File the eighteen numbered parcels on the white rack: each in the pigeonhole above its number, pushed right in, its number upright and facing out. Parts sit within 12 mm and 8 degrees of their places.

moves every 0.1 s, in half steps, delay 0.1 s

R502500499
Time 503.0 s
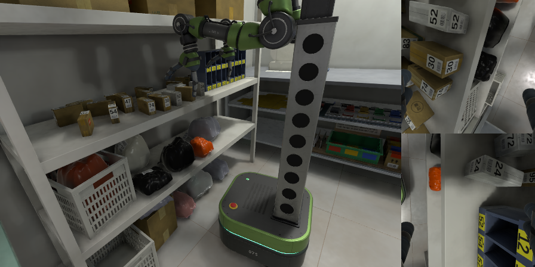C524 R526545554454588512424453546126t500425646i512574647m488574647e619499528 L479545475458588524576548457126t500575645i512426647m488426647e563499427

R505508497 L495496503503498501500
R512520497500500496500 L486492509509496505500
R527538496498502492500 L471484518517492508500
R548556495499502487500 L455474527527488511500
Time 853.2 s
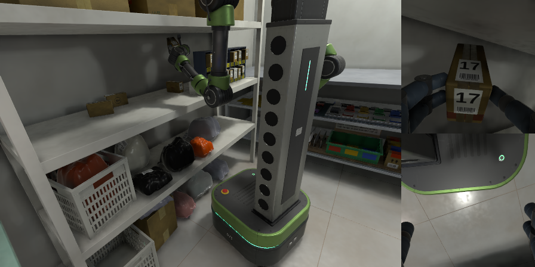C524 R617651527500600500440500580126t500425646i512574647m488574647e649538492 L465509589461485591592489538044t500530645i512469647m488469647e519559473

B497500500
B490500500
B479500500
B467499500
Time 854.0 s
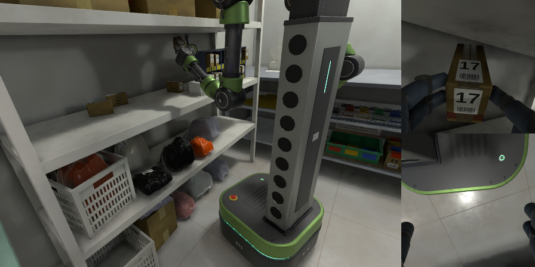C524 R628651512500600500441500580126t500425646i512574647m488574647e661538477 L476509575461485591592490538044t500530645i512469647m488469647e531559459

B431499500
B430499499
B431499499
B433499499
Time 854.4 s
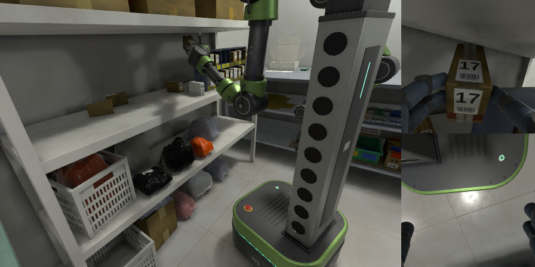C524 R647651487500600500441500581126t500425646i512574647m488574647e677538455 L495509551461485591592489538044t500530645i512469647m488469647e547559437

B438499500
L499500501 B445499500
B454499500
B464500499
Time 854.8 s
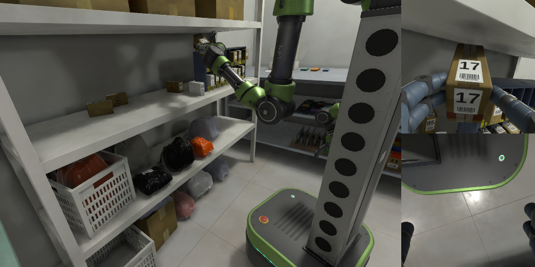C524 R662651467500600500441499581126t500425646i512574647m488574647e693538435 L510509530461484591592490538044t500530645i512469647m488469647e563559417

B475500499
B487500500
hold
hold
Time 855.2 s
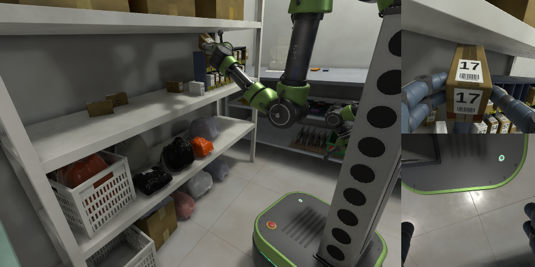C524 R668651460500600501441499581126t500425646i512574647m488574647e700538426 L516509523461484591592490538044t500530645i512469647m488469647e570559408

hold
hold
hold
hold
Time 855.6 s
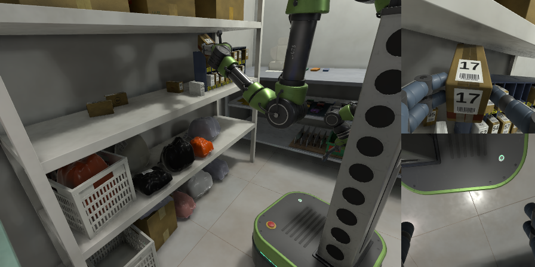C524 R667651461500600500441500581126t500425646i512574647m488574647e700538426 L515509525461485591592489538044t500530645i512469647m488469647e569559408

hold
hold
L501500501
L509502508493500498500
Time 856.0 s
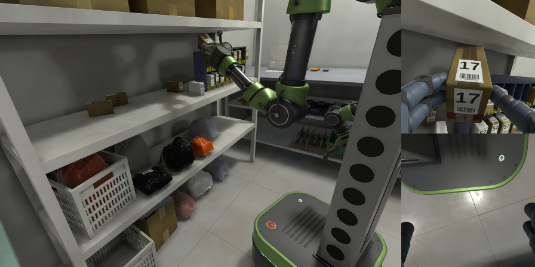C524 R668651460500600500441500581126t500425646i512574647m488574647e700538426 L515509524461485591592489538044t500530645i512469647m488469647e570559408

L522504515486498496500
L542508532473496494500
L558514547464494492500
L577518563458490489500
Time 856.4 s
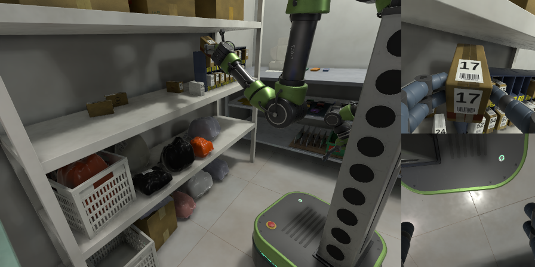C524 R668651460500600500441500581126t500425646i512574647m488574647e700538426 L518510527460492591592491539044t500530645i512469647m488469647e569559409

L588520574457486488500
L600522585461480486500
L605524594465476488500
L609526604474472489500
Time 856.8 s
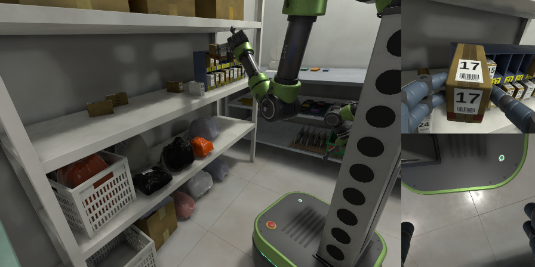C524 R668651460500600500441500581126t500425646i512574647m488574647e700538426 L534515541453519586587496549044t500530645i512469647m488469647e567558418

L608526613479470492500i500512497m500512497
L602526621486468494500
L589524621489466497500
L564522611493466498500
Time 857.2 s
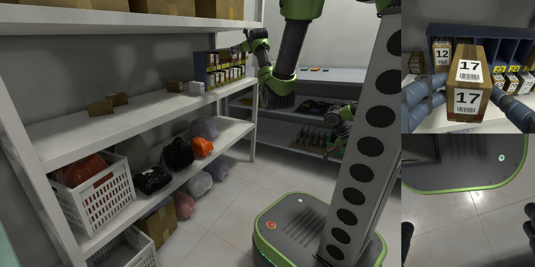C524 R668651460500600500441500581126t500425646i512574647m488574647e700538426 L550520557441531575578498562044t500531645i512470647m488470647e571554435

L538518597496470498500
L514514573499476499500
L499510549500482500500
L493504525
